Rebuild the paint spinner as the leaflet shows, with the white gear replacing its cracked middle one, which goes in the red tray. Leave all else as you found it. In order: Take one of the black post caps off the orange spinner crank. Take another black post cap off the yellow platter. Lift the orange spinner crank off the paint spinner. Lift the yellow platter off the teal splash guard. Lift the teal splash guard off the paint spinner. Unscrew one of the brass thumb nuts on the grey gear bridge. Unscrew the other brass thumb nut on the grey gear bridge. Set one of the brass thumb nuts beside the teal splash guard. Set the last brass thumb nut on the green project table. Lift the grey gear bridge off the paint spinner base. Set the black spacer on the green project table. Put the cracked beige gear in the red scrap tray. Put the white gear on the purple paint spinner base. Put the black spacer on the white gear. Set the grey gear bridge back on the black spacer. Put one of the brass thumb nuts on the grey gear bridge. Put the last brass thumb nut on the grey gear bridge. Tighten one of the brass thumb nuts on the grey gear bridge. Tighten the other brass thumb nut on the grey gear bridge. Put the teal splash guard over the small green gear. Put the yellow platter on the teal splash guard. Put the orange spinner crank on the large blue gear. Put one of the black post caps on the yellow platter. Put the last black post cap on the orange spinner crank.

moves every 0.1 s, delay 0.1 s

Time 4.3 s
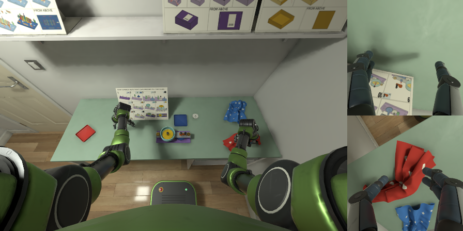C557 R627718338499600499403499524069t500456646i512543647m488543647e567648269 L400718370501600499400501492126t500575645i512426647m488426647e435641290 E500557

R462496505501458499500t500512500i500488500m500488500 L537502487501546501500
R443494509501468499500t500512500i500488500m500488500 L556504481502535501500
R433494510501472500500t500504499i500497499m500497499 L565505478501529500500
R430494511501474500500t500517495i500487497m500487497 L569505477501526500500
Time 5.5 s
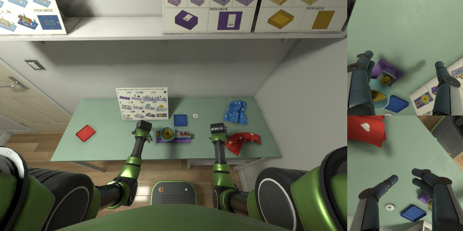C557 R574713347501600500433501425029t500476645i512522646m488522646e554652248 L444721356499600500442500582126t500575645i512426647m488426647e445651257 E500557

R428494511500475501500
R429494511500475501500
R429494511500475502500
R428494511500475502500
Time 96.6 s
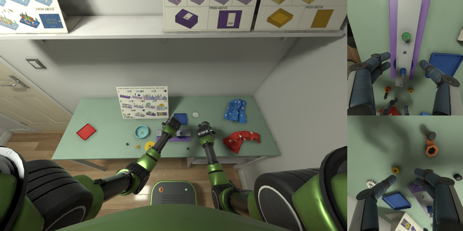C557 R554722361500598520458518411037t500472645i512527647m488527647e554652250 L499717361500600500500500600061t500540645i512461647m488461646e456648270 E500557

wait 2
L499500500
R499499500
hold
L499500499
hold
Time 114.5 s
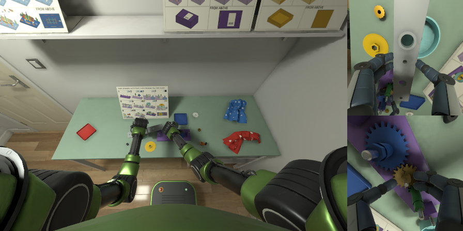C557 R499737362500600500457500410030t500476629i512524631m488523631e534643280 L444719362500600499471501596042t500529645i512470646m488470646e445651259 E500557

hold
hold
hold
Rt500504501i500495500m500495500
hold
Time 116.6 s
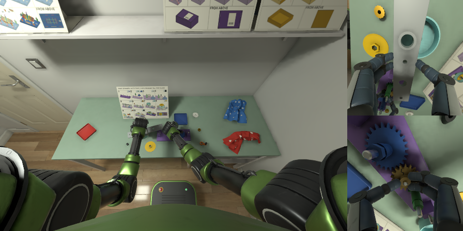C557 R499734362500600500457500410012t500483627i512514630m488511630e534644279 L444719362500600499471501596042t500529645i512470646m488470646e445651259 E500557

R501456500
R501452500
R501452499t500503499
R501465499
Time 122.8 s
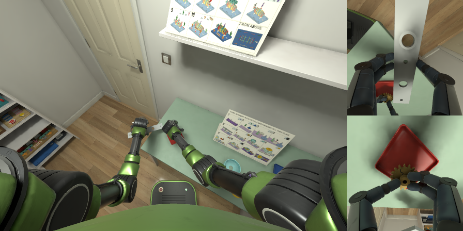C557 R499731362500600499465499406011t500483628i512513630m488510630e537645277 L444719362500600499471501596042t500531646i512471646m488471645e445651259 E500557

R503524497
R501517498
R501510499
hold
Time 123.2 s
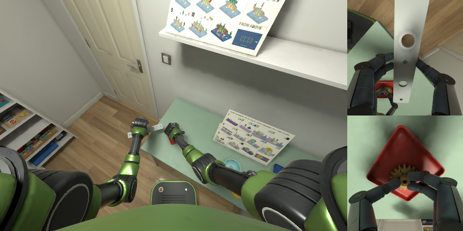C557 R501740360499600497465497406011t500483628i512513630m488510630e536644279 L444719362500600499471501596042t500530645i512471646m488471646e445651259 E500557

hold
hold
hold
R500499499t500502500i500497499m500499500
Rt500500501i500499500m500499500
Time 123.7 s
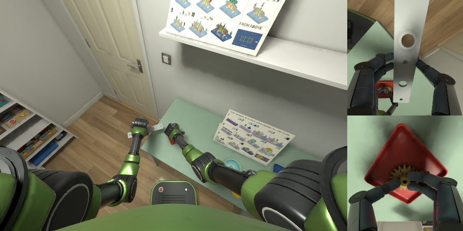C557 R501741360499600497465497406011t500483628i512513630m488510630e535644280 L444719362500600499471501596042t500530645i512471646m488471646e445651259 E500557

Rt500498500i500502500m500502500
Rt500497500i500503500m500503500
Rt500496499i500505499m500504499
Rt500496500i500504500m500504500
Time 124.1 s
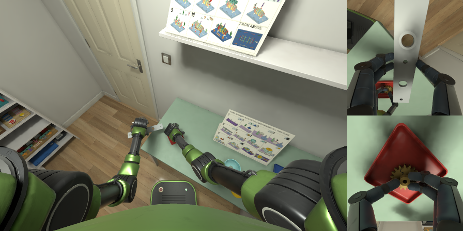C557 R501741360499600497465497406014t500481628i512514631m488512631e535644280 L444719362500600499471501596042t500530645i512471646m488471646e445651259 E500557

Rt500498500i500505500m500507500
Rt500500501
R501493499m500505500
R501482499
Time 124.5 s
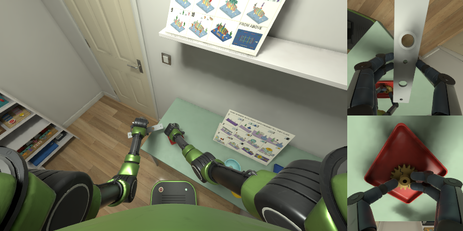C557 R501741360499600497465497406023t500478628i512519630m488518630e535644280 L444719362500600499471501596042t500530645i512471646m488471646e445651259 E500557

R501469499501500500500t500500501
R500460499502500499500
R500463498503500499500
R500474498
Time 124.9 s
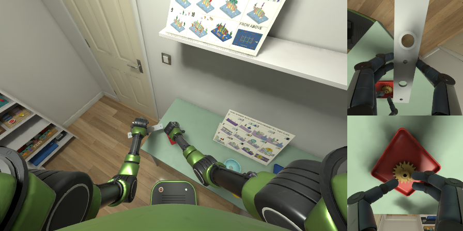C557 R501733360499600498465498406024t500479629i512520631m488520630e538646276 L444719362500600499471501596042t500530645i512471646m488471646e445651259 E500557

hold
hold
hold
hold
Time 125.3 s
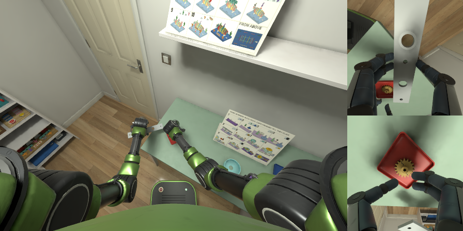C557 R501727360500600500465500406024t500479630i512520631m488520630e539647273 L444719362500600499471501596042t500530645i512471646m488471646e445651260 E500557

hold
B497496500
B493490500
B487482500
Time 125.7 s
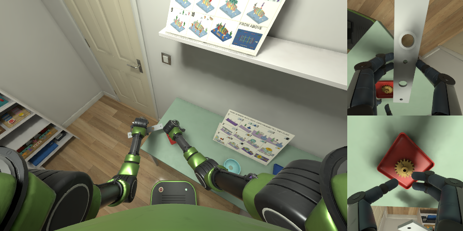C557 R501727360500600500465500406024t500479630i512520631m488520630e539647273 L445719361500600499471501596042t500530645i512471646m488471646e445651259 E500557

B482475500
B476468500
B472462500
B468456500
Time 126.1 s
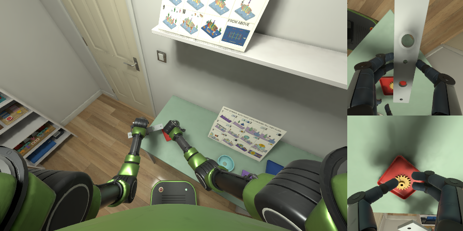C557 R502727359500600500465500406024t500479630i512520631m488520630e538647273 L445719361500600499471501596042t500530645i512471646m488471646e444651260 E500557

B465452500
B463449500
B461446500
B459444500
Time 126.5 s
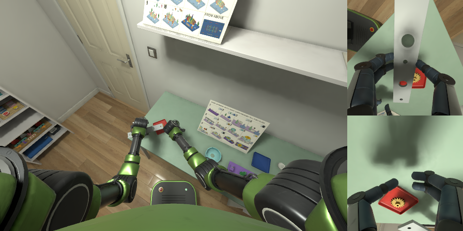C557 R501727360500600500465500406024t500479630i512520631m488520630e537647275 L444719361500600499471501596042t500530645i512471646m488471646e442651261 E500557

B458443499
B459443499
B460444500
B461447500
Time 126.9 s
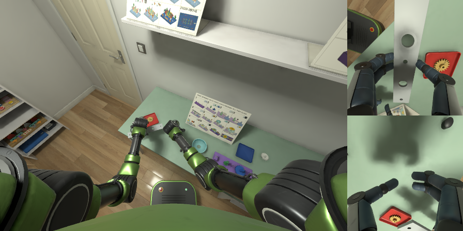C557 R501727360500600500465500406024t500479630i512520631m488520630e536647276 L444719362500600500471500596042t500530645i512471646m488471646e442651262 E500557

B463450500
B467454500
B471459500
B474465500
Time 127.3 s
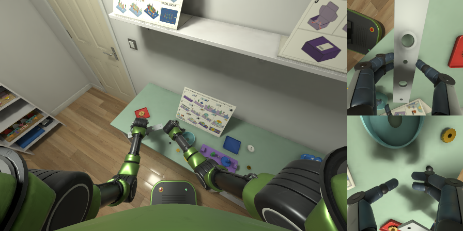C557 R500727361500600500465500406024t500479630i512520631m488520630e536647276 L444719362500600500471500596042t500530645i512471646m488471646e442651262 E500557

B479472500
B484479500
B490485500
B495493500
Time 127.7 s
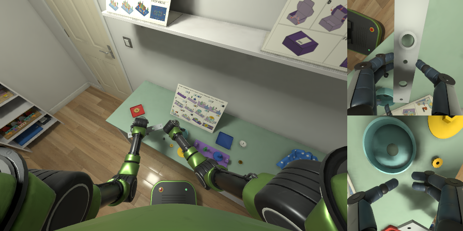C557 R500727361499600500465500406024t500479630i512520631m488520630e537647275 L443719362500600500471500596042t500530645i512471646m488471646e443651261 E500557

hold
hold
hold
hold
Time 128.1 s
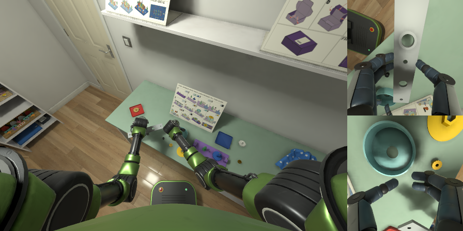C557 R501727360500600500465500406024t500479630i512520631m488520630e539647273 L444719362500600499471501596042t500530645i512471646m488471646e445651259 E500557

hold
hold
hold
hold
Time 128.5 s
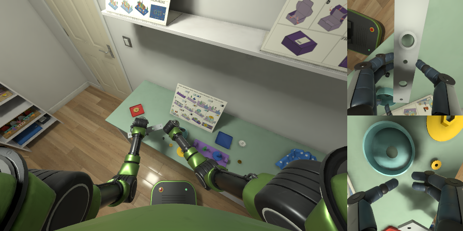C557 R501727360500600500465500406024t500479630i512520631m488520630e539647273 L444719362500600500471501596042t500530645i512471646m488471646e445651260 E500557

hold
hold
hold
hold
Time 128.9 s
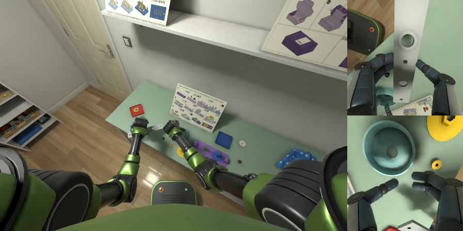C557 R501727360500600500465500406024t500479630i512520631m488520630e539647273 L444719362500600499471501596042t500530645i512471646m488471646e445651259 E500557

R524498496500503500500t500498500i500502500m500502500
R546496494500505500500t500497500i500503500m500503500
R565495491500508500500
R572494491500508500500
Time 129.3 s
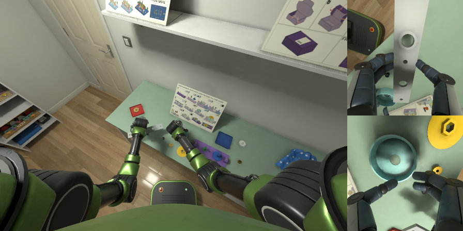C557 R509726359500600500462500407028t500477630i512522631m488522630e542648271 L444719362500600499471501596042t500530645i512471646m488471646e445651259 E500557

R574495490500509500500
R574495490500509500500
R574497490500509500500 Li500513497m500513498
R574498490500509499500
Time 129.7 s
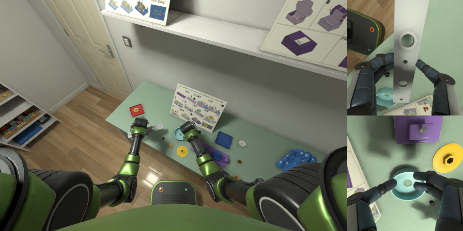C557 R532725357499600500453499412030t500476630i512523631m488523630e550651262 L444719362500600499471501596042t500530645i512471647m488471646e445651259 E500557

R574499490501509499500
R574500490501509499500
R574501489500509499500
R574502490500509499500
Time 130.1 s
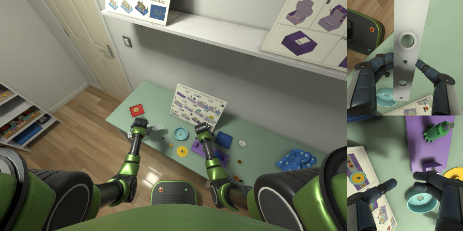C557 R555725354499600500445500417030t500476630i512523631m488523630e554651255 L444719362500600499471501596042t500530645i512470647m488470646e445651260 E500557

R574503490500509499500
R574503490500509499500
R574503490500509499500
R574503490500509499500
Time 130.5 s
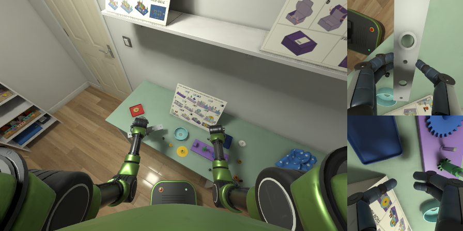C557 R579726351499600500437499422030t500476630i512523631m488523630e555652254 L444719362500600499471501596042t500530645i512470647m488470646e445651260 E500557

R574503490500508499500
R574504490500509499500
R574503491501509499500
R574503490500509499500
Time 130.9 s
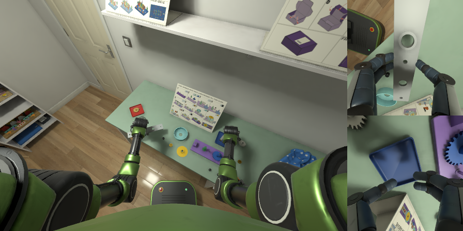C557 R602727348499600500430499429030t500476630i512523631m488523630e558651257 L444719362500600499471501596042t500530645i512470647m488470646e445651260 E500557

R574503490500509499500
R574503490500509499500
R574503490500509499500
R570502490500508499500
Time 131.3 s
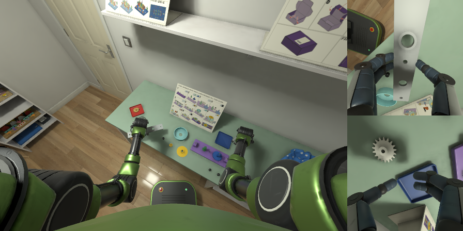C557 R626729346499600500423499436030t500476630i512523631m488523630e565650264 L444719362500600499471501596042t500530645i512470647m488470646e445651259 E500557

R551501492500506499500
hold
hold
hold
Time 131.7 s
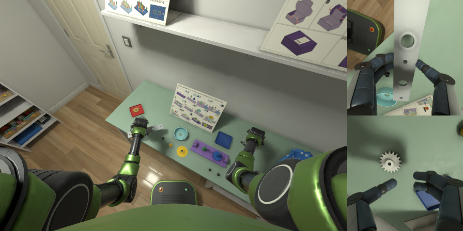C557 R641729344499600500419500441030t500476630i512523631m488523630e573647270 L444719362500600499471501596042t500530645i512470647m488470646e444651259 E500557

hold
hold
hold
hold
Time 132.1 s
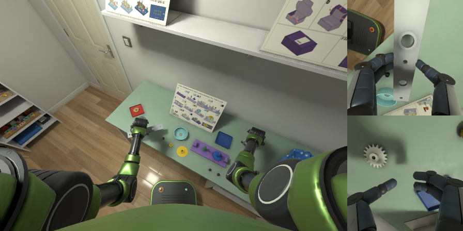C557 R642729344500600500419500441030t500476630i512523631m488523630e574647271 L444719362500600499471501596042t500530645i512470647m488470646e444651259 E500557

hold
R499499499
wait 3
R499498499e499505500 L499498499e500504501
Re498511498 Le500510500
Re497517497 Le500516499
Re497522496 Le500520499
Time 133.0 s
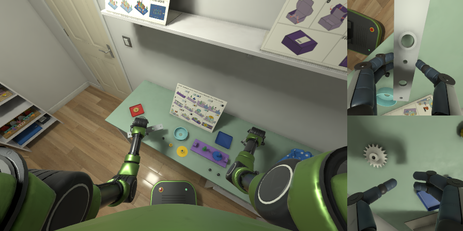C557 R642728344500600500419500441030t500476630i512523631m488523630e573647270 L444718362500600499471501596042t500530645i512470647m488470646e444651259 E500557

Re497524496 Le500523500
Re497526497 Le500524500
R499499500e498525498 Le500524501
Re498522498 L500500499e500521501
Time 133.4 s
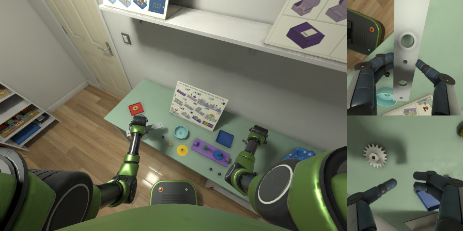C557 R642722344500600500419500441030t500476630i512523631m488523630e572648269 L444711362500600500471500596042t500530645i512470647m488470646e444651259 E500557

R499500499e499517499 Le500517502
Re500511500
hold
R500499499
